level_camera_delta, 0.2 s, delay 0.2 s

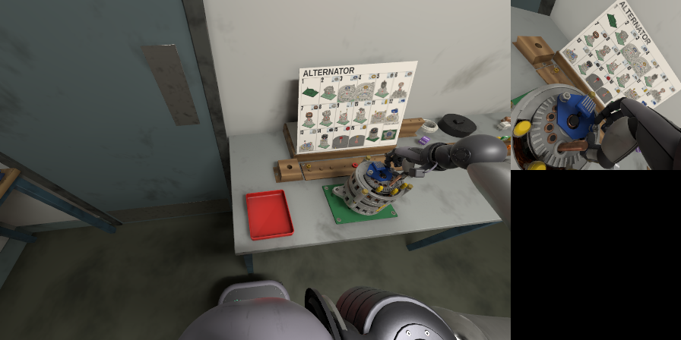R 403 451 317, 1 100 -6, -10 6 99, 9, tips 14 24 90, 15 55 92, 5 37 62, -9 34 55. Base. Head -6 54. Camera 615, 0 81 58, 100 0 0

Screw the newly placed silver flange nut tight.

R501499501502563500493t500504500i501495500m500499500r500500500 B500500500
